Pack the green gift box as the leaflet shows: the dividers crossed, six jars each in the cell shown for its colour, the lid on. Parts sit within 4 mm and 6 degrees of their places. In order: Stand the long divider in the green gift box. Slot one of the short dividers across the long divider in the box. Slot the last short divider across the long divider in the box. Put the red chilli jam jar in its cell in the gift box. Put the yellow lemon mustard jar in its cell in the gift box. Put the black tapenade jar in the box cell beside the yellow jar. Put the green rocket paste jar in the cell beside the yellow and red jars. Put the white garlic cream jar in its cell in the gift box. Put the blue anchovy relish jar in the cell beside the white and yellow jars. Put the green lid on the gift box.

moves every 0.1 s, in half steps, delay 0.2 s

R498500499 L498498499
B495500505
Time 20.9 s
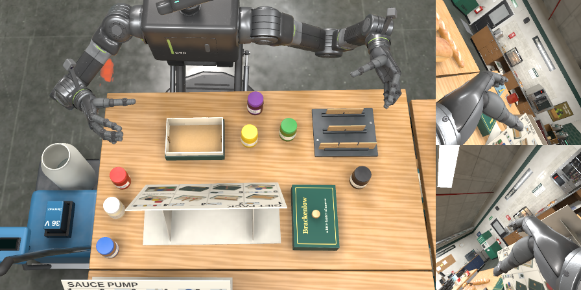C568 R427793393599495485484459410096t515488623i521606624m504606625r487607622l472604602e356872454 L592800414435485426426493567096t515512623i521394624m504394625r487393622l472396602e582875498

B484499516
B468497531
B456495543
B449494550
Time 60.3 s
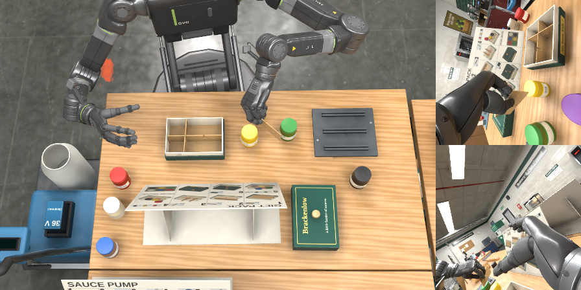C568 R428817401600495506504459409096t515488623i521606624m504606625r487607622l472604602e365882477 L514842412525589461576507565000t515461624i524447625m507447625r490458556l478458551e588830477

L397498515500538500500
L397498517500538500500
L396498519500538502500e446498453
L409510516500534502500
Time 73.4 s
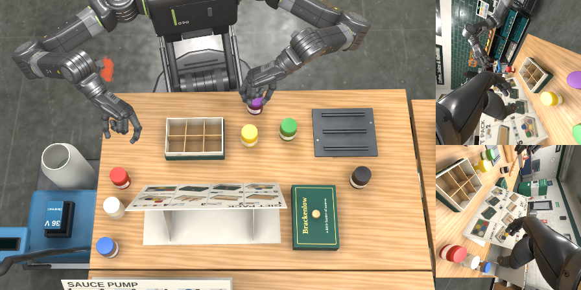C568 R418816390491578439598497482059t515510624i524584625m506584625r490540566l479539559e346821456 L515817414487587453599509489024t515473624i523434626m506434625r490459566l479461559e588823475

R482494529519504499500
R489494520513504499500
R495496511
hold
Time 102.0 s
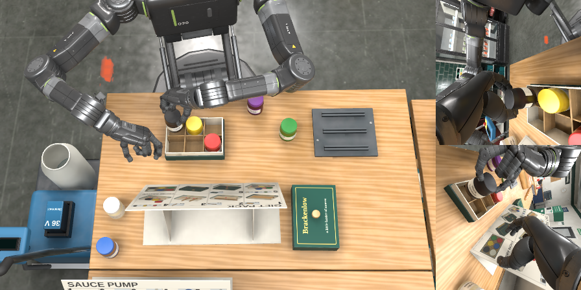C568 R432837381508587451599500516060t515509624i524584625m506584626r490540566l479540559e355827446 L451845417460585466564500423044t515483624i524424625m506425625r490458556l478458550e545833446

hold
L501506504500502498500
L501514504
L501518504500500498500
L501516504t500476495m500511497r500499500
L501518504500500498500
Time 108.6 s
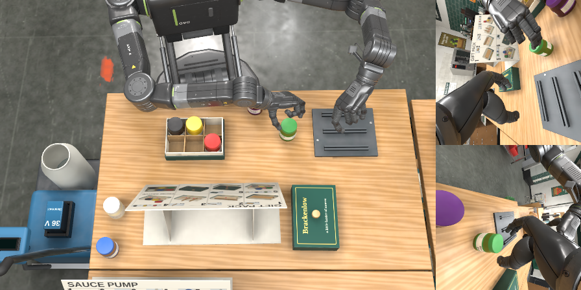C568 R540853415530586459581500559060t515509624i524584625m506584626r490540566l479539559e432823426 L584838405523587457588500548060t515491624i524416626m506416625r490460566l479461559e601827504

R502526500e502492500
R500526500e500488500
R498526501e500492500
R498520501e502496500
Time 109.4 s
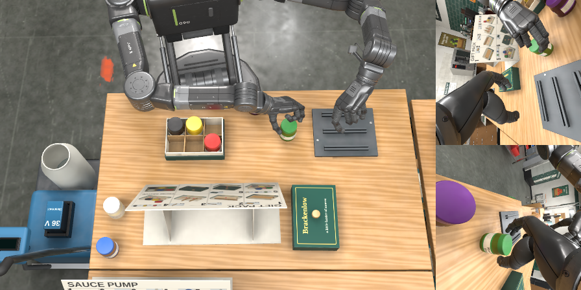C568 R541861415531586458580500560060t515509624i524584625m506584626r490540566l479539559e431821426 L584838405523587457588500548060t515491624i524416626m506416625r490460566l479461559e601827504

Rt500503500i500497500m500497500
Rt500505500i500495500m500495500
Rt500505500i500495500m500495500
Rt499505500i500495500m500495500
Rt499504500i500495500m500494500
Rt500499500i500495500m500494500
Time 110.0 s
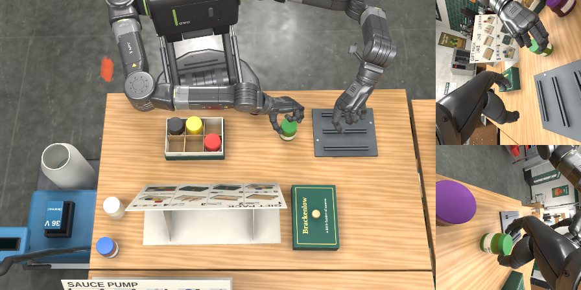C568 R541861415531586458580500560052t516513624i524580625m506580626r490540566l479539559e431821426 L584838405523587457588500548060t515491624i524416626m506416625r490460566l479461559e601827504

Rt500501500i500499500m500499500
Rt501510499i500497500m500497499r500500499l500501499
Rt501520497i499493499m500493498r500500497l501500498
Rt502525495i499490498m500490496l501500497
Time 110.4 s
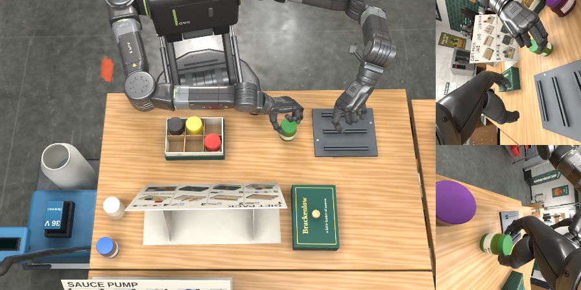C568 R541861415531586458580500560048t515513624i524576625m506576626r490540566l479539559e431821426 L584838405523587457588500548060t515491624i524416626m506416625r490460566l479461559e601827504

R497496503i499489498m500489497r500500497l501500497
R497482503t501524495i499487497m500487496r500500497
R497462503i499487498r500500497l500500498
R496434501r500500497l500500498e501460502
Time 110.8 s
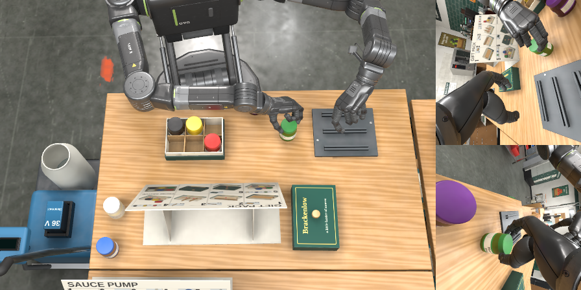C568 R541861415531586459580500560044t515516624i524576625m506575625r490540562l479539556e431821426 L584838405523587457588500548060t515491624i524416626m506416625r490460566l479461559e601827504

R487414503500498500500e495446503
R464410503500496500500r500501497l500501498e478452498
R439422505500494500500e452466494
R414448505500492500500e426484492
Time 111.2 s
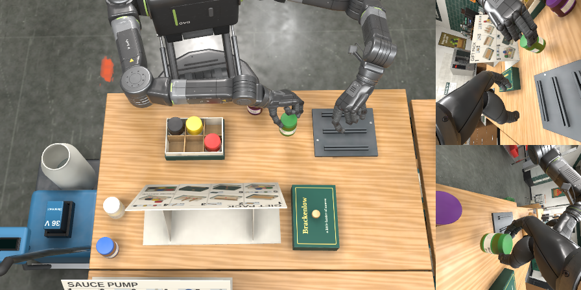C568 R539848415531586459580500561044t515516624i524575626m507575625r491540559l479539554e430814426 L584838405523587457588501548060t515491624i524416626m506416625r490460566l479461559e601827504

R398470505500490500500t502524495m499488497r499501499l500501499e411498492
R391488507500488500500e402512496
R391494507502488500500e405518501
R391496507502488500500r500501499l500501499e405518507
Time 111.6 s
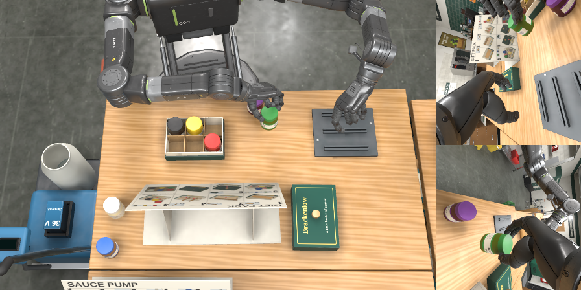C568 R522839416534585460576500565044t515516624i524575626m506575625r490541557l478541552e416810425 L584838405523587457588501548060t515491624i524416626m506416625r490460566l479461559e601827504

R391496507502488500500e406520513
R391496507500488500500e409522518
R391498507500488502500e416520522
R402508506500490502500e421524525
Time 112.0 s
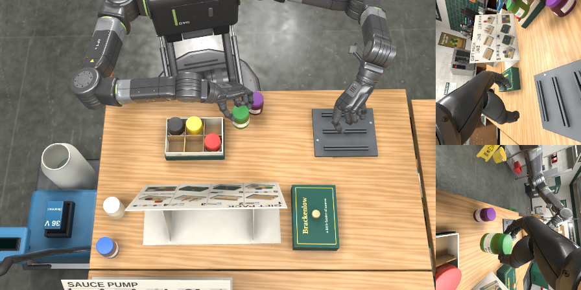C568 R500838417537585464570500571044t516516624i524575626m506575625r490542556l478542551e395813426 L584838405523587457588501548060t515491624i524416626m506416625r490460566l479461559e601827504

R418516506502492500500e434524525
R450528504502494500500e456522518
R477530502
R496518501
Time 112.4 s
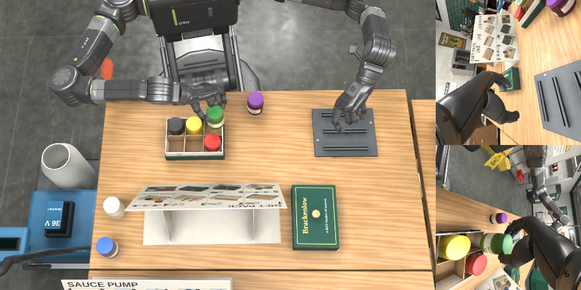C568 R483840418539585466566500575044t516516624i524575626m506575625r490542556l478542551e379818431 L584838405523587457588501548060t515491624i524416626m506416625r490460566l479461559e601827504

hold
hold
hold
R498506501501500502500
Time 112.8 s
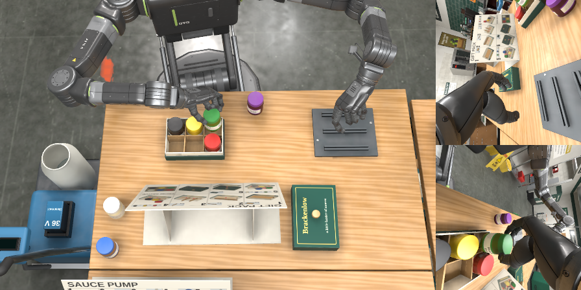C568 R481844418539586467565500576044t516516624i524575626m506575625r490542556l478542551e376820432 L584838405523587457588501548060t515491624i524416626m506416625r490460566l479461559e601827504

R500514502501500504500
R500518502
R500516502
R498520501500500500500
R497524503
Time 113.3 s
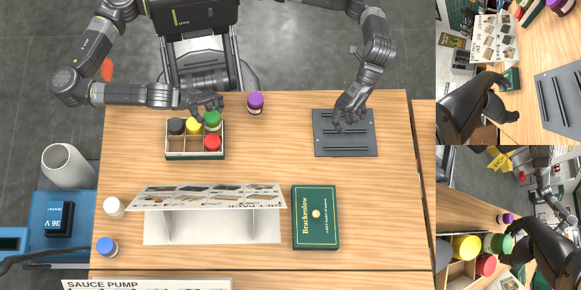C568 R481847418537587467565501576044t516516624i524575626m506575625r490542556l478542551e377821431 L584838405523587457588500548060t515491624i524416626m506416625r490460566l479461559e601827504

R495530503
R496534501
R498536501t500524495r500501500
R498532501
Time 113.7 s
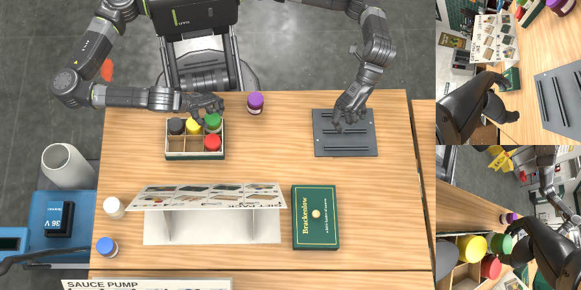C568 R481853418537587467565501576044t516516624i524575626m506575625r490542556l478542551e376824432 L584838405523587457588500548060t515491624i524416626m506416625r490460566l479461559e601827504

R497526503
R498514501
R500504502
hold
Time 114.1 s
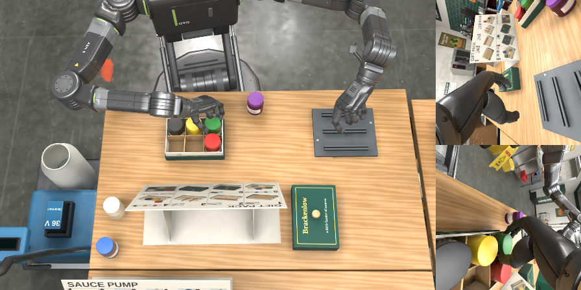C568 R481860418537587467565501576044t515516624i524575626m506575626r490543556l478542551e376828432 L584838405523587457588500548060t515491624i524416626m506416625r490460566l479461559e601827504

hold
Rt501512498i499494499m500494498
R498498501t501500500i500500501m500499500
Rt500499500i500501500m500501500
R498492501t500499500i500502500m500502500
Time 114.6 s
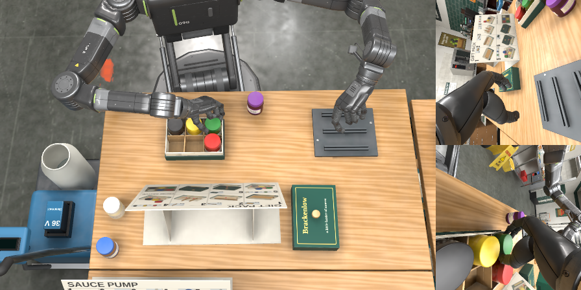C568 R481860418537587467565501576044t514516624i524575626m506575625r490543556l478542551e376829432 L584838405523587457588500548060t515491624i524416626m506416625r490460566l479461559e601827504

R498478501t500499500i500502500m500503500e500482498
R500456502t500498500i500503500m500503500
R498430501t500494500i500507500m500508500r500498503l501498502
R498408501t500496500m500506500r500497504l500499503
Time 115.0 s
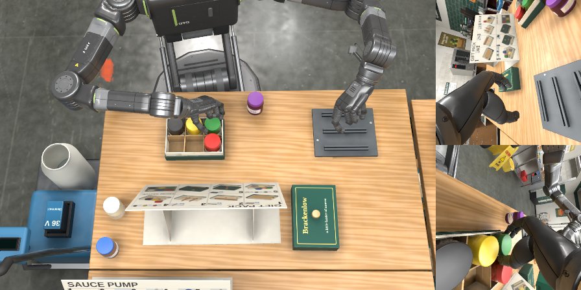C568 R481859418537587467565501576049t515513624i524577626m506577626r490543556l478542551e376827432 L584838405523587457588500548060t515491624i524416626m506416625r490460566l479461559e601827504

R498392500t500498500r500498506l500498506e514446493
R500386502r500500504l500499504e518440494
R498382501r500500503e522440495
R494384500500502500500r500500502l501500502e519442499
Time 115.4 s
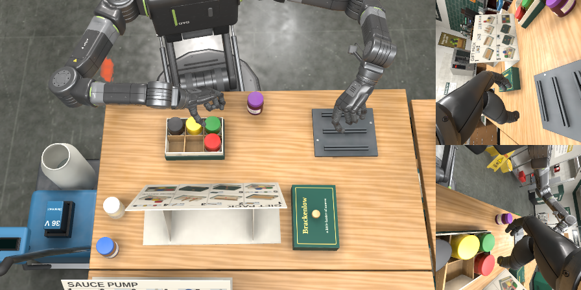C568 R481845418537587467565501576060t515509624i524584626m506584626r490540559l478540553e378819431 L584838405523587457588500548060t515491624i524416626m506416625r490460566l479461559e601827504

R481388493500506500500r500500502e509444504
R466394487500510500500r500500502l500500502e499448510
R444410478500518500500r500500502e479458519
R421432470500524500500l500500501e458474527
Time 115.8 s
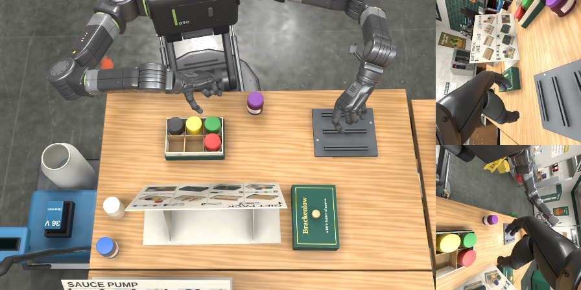C568 R479819417537587467566501575060t515509624i524584626m506584626r490540564l479539558e381807431 L584838405523587457588500548060t515491624i524416626m506416625r490460566l479461559e601827504

R405460461500530500500e442490533
R399482458500532500500e437502536
R398492456498534500500e434506541
R395496457498534500500
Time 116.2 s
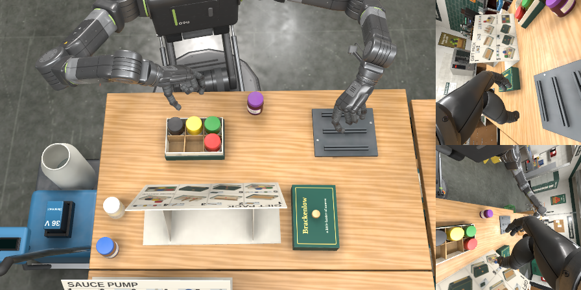C568 R465804410531587462577501564060t515509624i524584626m506584626r490540566l478539559e373801436 L584838406523587457588500548060t515491624i524416626m506416625r490460566l479461559e601827504

R398498456500532500500
R399498452500534500500
R402500446500534500500
R404498441500532500500e471502526
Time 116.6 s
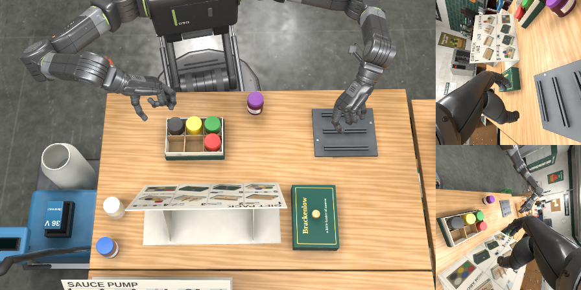C568 R444803400522587455590500544060t515509624i524584626m506584626r490540566l478539559e360803444 L584838405523587457588500548060t515491624i524416626m506416625r490460566l479461559e601827504

R412498432500530500500e483498518
R420498426498530501500
R428500416498528501500
R436500410500526500500 L500498502
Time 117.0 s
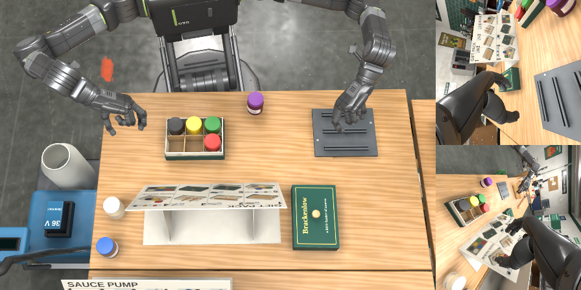C568 R424803387512587452597500523060t515509624i524584626m506584626r490540566l478539559e354804449 L584838405523587457588500548060t515491624i524416626m506416625r490460566l479461559e601827504

R448508404500522500500
R458522405498520501500
R469550420498516501500e522508479
R476578438498512501500 Le501494502
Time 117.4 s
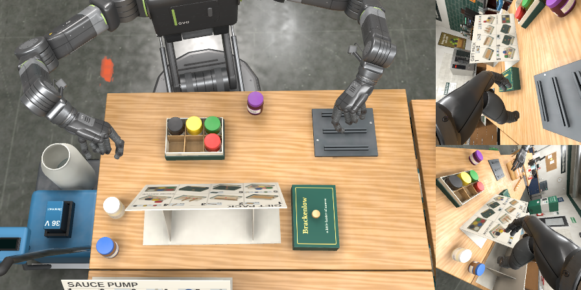C568 R411804368502587451600500504060t515509624i524584626m506584626r490540566l478539559e358803446 L584838405523587457588500548060t515491624i524416626m506416625r490460566l479461559e601827504

R483600461498508500500
R490606481498504500500
R495612497
R500610502
